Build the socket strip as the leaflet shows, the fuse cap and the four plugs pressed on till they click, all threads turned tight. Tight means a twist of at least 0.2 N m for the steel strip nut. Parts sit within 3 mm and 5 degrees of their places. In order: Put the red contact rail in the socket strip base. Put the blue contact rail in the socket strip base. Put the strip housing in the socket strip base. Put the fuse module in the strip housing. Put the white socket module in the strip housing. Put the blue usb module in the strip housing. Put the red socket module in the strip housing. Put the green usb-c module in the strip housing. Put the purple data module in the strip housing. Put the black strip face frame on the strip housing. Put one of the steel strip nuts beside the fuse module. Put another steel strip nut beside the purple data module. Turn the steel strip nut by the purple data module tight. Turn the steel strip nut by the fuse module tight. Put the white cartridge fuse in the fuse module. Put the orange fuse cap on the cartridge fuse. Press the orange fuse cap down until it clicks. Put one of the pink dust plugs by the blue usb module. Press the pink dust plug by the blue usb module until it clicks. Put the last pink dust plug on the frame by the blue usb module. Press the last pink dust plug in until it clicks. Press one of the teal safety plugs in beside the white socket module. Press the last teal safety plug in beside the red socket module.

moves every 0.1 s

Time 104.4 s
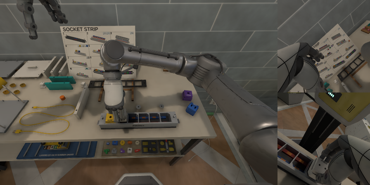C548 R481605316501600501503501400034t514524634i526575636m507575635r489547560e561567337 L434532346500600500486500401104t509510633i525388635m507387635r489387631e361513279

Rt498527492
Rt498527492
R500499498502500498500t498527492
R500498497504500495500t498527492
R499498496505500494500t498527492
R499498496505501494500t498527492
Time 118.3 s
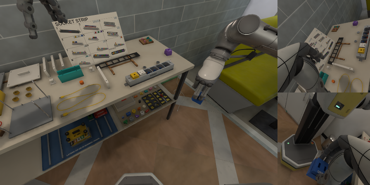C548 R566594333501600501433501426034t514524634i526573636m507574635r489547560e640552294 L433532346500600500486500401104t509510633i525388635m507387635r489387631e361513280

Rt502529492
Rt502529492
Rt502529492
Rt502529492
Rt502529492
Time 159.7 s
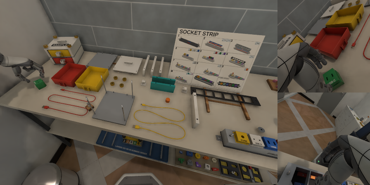C548 R651601277499600500453499412052t513517634i525585635m506585635r489543571e640500236 L351612377500600500431500427052t513483634i525415636m507416635r489456571e353562276

L500516499m500499500
L500513499
L500507499
hold
hold
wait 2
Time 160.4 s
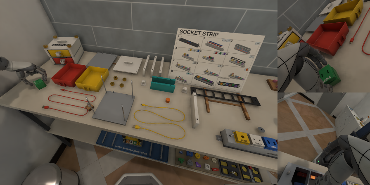C548 R651601277499600500453499412052t513517634i525585635m506585635r489543571e640500236 L351618377500600500431500427053t513484634i525415636m507415635r489456572e353565277

Lt501497500i500503500m500503500
Lt501495500i500505500m500505500
Li500505500m500505500
Lt501496500i500506500m500505500
Lt501496500i500506500m500505500
Li500506500m500505500
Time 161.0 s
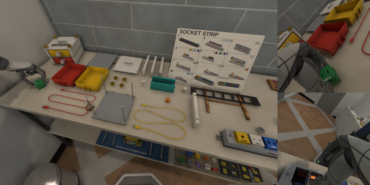C548 R651601277499600500453499412052t513517634i525585635m506585635r489543571e640500236 L351618377500600500431500427039t514478634i525423636m507422635r489456572e353565277

Lt500501500i500506500m500505500
Lt500496499i500503499m500502499r500500499
Lt501484497i499506498m500505498r500500497
Lt503472493i499510497m500509496
L500496499t503470492i498513497m500512496r500500497
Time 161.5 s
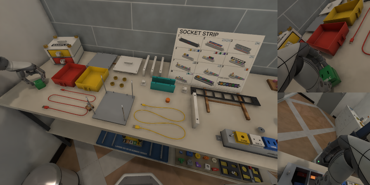C548 R651601277499600500453499412052t513517634i525585635m506585635r489543571e640500236 L351618377500600500431500427036t514477634i526425635m507425635r489456570e353565277

L500488499t503471492i498515496m499514495r500500497
L501478499t502472492r500500497
L501470499t502472492r500500497
L500465499t502472492r500500497
L500464499t502472491r500499497
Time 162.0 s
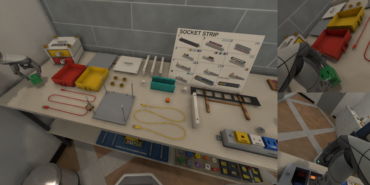C548 R651601277499600500453499412052t513517634i525585635m506585635r489543571e640500236 L351606377500600500431500427034t514476634i525425635m506425635r489456565e352560276

L500468499t502471491r500499497
L500476499t502472492
L500484499t502472492r500499498e501492503
Lt502472492e501495502
Lt502472491r500499499
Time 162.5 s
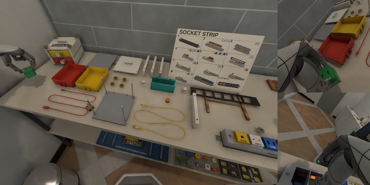C548 R651602277499600500453499412052t513517634i525585635m506585635r489543571e640500236 L351595377500600500431500427034t514476634i525425635m506425635r489455561e352555277

Lt502472491r500499499
L500499499t502472492
Lt502472492 B499499497
Lt502472492 B494494488
Lt502472492 B486487474
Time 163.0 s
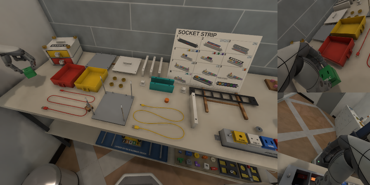C549 R652602277499600499453499412052t513517634i525585635m506585635r489543571e642501236 L351596377500600500431500427034t514476634i525425635m506425635r489454560e353555276

Lt502472492 B477480460
Lt502472492 B471475448
Lt502472492 B466470439
Lt501472492 B462468433
Lt501472492 B460467429
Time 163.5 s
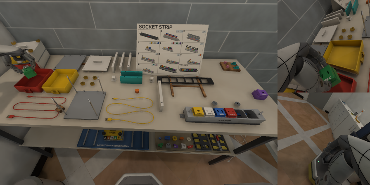C549 R651602277499600499453499412052t513517634i525585635m506585635r489543571e640500236 L351596377500600500431500427034t514476634i525425635m506425635r489454560e352555276

Lt501472492 B461467429
Lt501472492 B463468432
Lt501472492 B466471439
Lt501472492 B471475448
Lt501472492m500513496 B478481460
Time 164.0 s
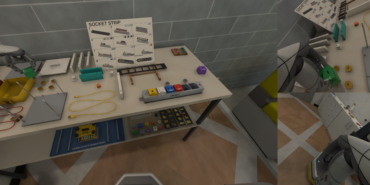C548 R651603278499600500453499412052t513517634i525585635m506585635r489543571e639501237 L350595377500600500431500427034t514476634i525425635m506425635r489454560e351556278

Lt501472492 B485487473
Lt501472492 B493494487
Lt501472491
Lt501472491
Lt501472491
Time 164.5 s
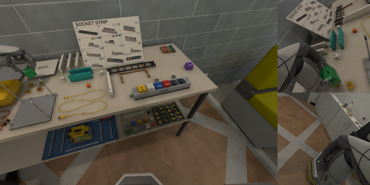C548 R651602278499600500453499412052t513517634i525585635m506585635r489543571e641501236 L351596377500600500431500427034t514475634i525425635m507425635r489454560e353556277

Lt501472492
Lt501472492
Lt501472492
Lt501472492
Lt501472492
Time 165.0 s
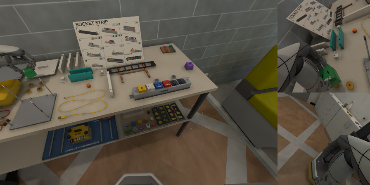C548 R651602277499600500453499412052t513517634i525585635m506585635r489543571e640501236 L351596377500600500431500427034t514475634i525425635m507425635r489454560e352555277

Lt501472492
Lt501472492
L500489498t500472492
L502478499t500472492
L514475499500498500500t500472492
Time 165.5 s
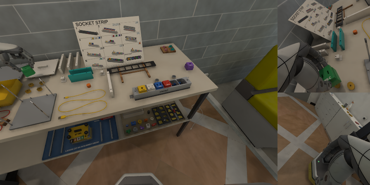C548 R651602277499600500453499412052t513517634i525585635m506585635r489543571e641501236 L351591377500600500431500427034t514476634i525425635m507425635r489454560e352554277

L531479498500495500500t500472492
L544487498500494500500t500472492
L551494498500493500500t500472492
L554499498500492499500t500472492
L554500498500492499500t500472492i499515496e499499497
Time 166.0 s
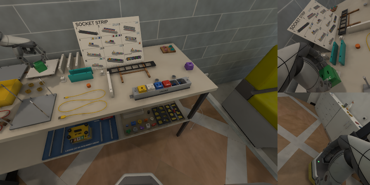C548 R651602277499600500453499412052t513517634i525585635m506585635r489543571e640501237 L374586377499600500441499419034t514476634i525425635m507425635r489454560e350551273

L555499498501492499500t500472492
L555499499501492499500t500472492
L555500498500492499500t500472491
L554499499500492499500t500472491
L554499499500492499500t500472492
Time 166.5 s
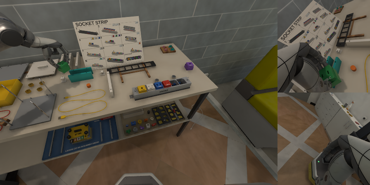C548 R651602277499600500453499412052t513517634i525585635m506585635r489543571e640501237 L405586377500600500454500411034t514476634i526425635m507425635r489454560e352554278

L554499498500492499500t500472492m499514495
L554499498500492499500t500472492
L554499498500492499500t500472492
L554499498501492500500t500472492
L554499498501492500500t500472492
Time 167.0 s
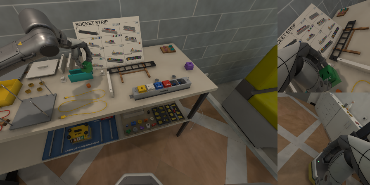C548 R651602277499600500453499412052t513517634i525585635m506585635r489543571e640501236 L435586376500600500469500405034t514476634i526425635m507425635r489454560e363560295

L554499498500493499500t500472492
L554499498500493500500t500472492
L553499499500492500500t500472492
L554499499500492499500t500472492e544502536
L554499498500492500500t500472492
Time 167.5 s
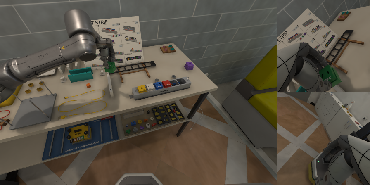C548 R651602277499600500453499412052t513517634i525585635m506585635r489543571e640500236 L465586376500600500484500401034t514476634i526425635m506425635r489454560e383564315

L553499497500492500500t500472492
L553499498500492500500t500472492
L553499498501492500500t500472492
L554498498501492499500t500472492e555495521
L554498498500493499500t500472492e551483518
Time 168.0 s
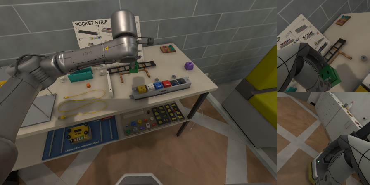C548 R651602277499600500453499412052t513517634i525585635m506585635r489543571e640500236 L496586375500600500499500400034t514476634i526425635m506425635r489454560e412563330

L553499498500493500500t500472492e549474515
L553499498501492500500t500472492e552471512
L553498498501492499500t500472492e556478508
L553499498500492499500t500472492e558478504
L553499498500492499500t500472492e559479500
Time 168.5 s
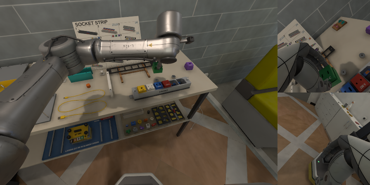C548 R651602277499600500453499412052t513517634i525585635m506585635r489543571e640500236 L526586375500600500515500401034t514476634i526425635m506425635r489454560e442550335

Re502504502 L552499498501492499500t500472492e558476495
L547505498501493499500t500472492e554473491
Re501503502 L540510498501494499500t500472492e547483490
L525517499t500472492e533501492
Re503501503 L510524499500499499500t500472492
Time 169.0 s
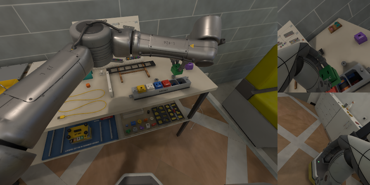C548 R651601277499600500453499412052t513517634i525585635m506585635r489543571e638500236 L549590375500600500527501404034t514476634i526425635m507425635r489454560e467539331

L500528499t500472492
L498527500t500472492
L498525499t500472492
L499520499t500472492
L499512498t500472492
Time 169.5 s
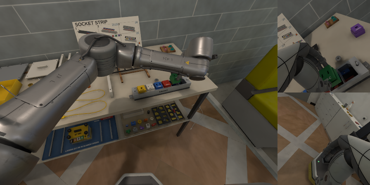C548 R651602277499600500453499412052t513517634i525585635m506585635r489543571e639500236 L550605375500600500527500404034t514476634i526425635m506425635r489454560e468549331

L499504498t500472492
Lt500472492
Lt500472492
Lt500472492
Lt500472492
Lt500472492
L498498499t500472492
Lt500472492m500514495
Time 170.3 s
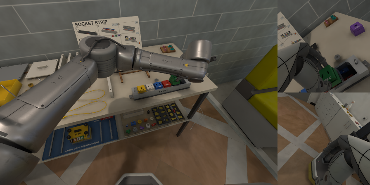C548 R651602277499600500453499412052t513517634i525585635m506585635r489543571e639500236 L550606375500600500527500404034t514476634i526425635m507425635r489454560e468550331

Lt500472492
Lt500472492
Lt500472492
L499498498501499499500t500472492i497515496
L498498497504499498500t500472492
L497498496506499497500t500472492
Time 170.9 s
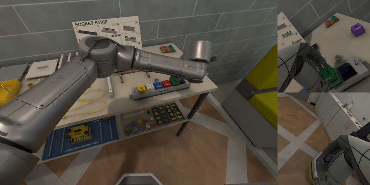C548 R651602277499600500453499412052t513517634i525585635m506585635r489543571e639500236 L549606375502600503528502404034t514476634i525426635m507425635r489454560e467550332

L497498496507498497500t501472492
L497499497505498498500t500472492
L498502498503499499500t500472492
L499503499t500472492
L499503499t500472492
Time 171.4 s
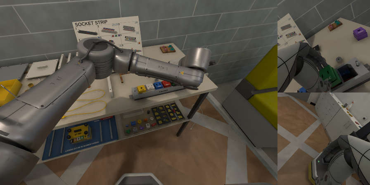C548 R651602277499600500453499412052t513517634i525585635m506585635r489543571e639500236 L549607374505599511530509405034t514476634i525426635m507425635r489454560e465551332

L499502498t500472492
L498501496t500472492
L497500495t500472491
Lt500472491
L499500498499500500500t500472491
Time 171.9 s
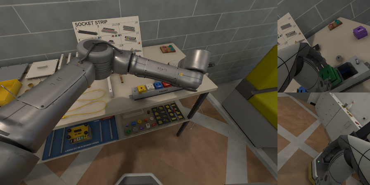C548 R651602277499600500453499412052t513517634i525585635m506585635r489543571e639500236 L548608373505599511530509405034t514475634i525425635m507425635r489454560e465552332

L500502499497500501500t500472492
L500503500495500502500t500472492
L501504501495500503500t500472492
L501505502495500503500t500472492
L501505502495500503500t500472491
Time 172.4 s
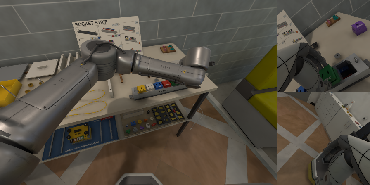C548 R651602277499600500453499412052t513517634i525585635m506585635r489543571e639500236 L549610374501600504530503405034t514476634i525425635m507425635r489454560e467553331

L501505501496500502500t500472491
L500505500t500472491i499514496
L499505500t500472492
L499505499t500472492
L499504499t500472492
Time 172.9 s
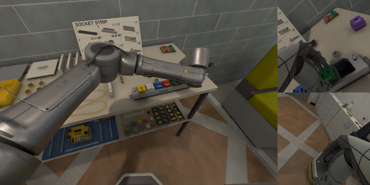C548 R651602277499600500453499412052t513517634i525585635m506585635r489543571e639500236 L549614375499600500530500404034t514476634i526426635m507425635r489454560e470554330

Lt500472492
Lt500472492
Lt500472492
Lt500472492
R497499502500502500500m500501500 Lt500482496i499509498m499508497
R494499511500506500500 Lt500497500i500501500m500502500
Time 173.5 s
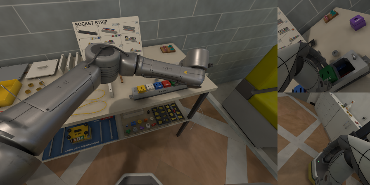C548 R650602278499600500452499412052t513517634i525585635m506585635r489543571e639500236 L549614375499600500530500404035t514476634i526426635m507425635r489454560e470555330

R490499521500511500500 Lt500501500i500499500m500499500
R486499529500515500500
R484499533500517500500 L499495499i500499500m500499500
R484499534500517500500 L499486498t500500499i500499500m500499500e502490500
R484498534501518500500 L499476498t500503500i500496500m500496500e501485500
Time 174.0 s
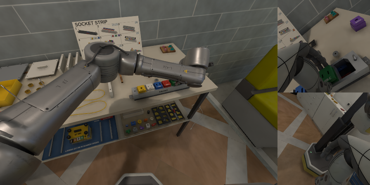C548 R643602294499600499430499429052t513517634i525585635m506585635r489543571e645510242 L549612375499600500530500404039t514478634i526423636m507423636r489454560e469553330

R483498534501518500500 L499466498t499507500i500492500m500492500r500502504e503481501
R483499534501518500500 L499460499t499505500r500501506e502478501
R484499534501518500500 L499458499i499496500r500501507e503477499
R484498534501518500500 L499458499r500501506
R483499534501517500500 L499460498t500499501r500501505e504471497
